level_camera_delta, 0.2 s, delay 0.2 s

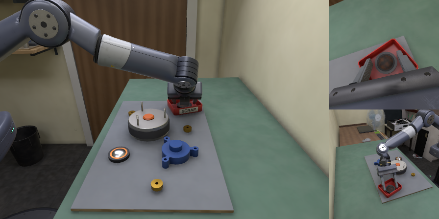R 66 328 700, 6 71 70, 100 -1 -8, 62. Camera 365, -1 46 89, 100 3 0

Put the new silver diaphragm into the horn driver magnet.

R495451492508504496512
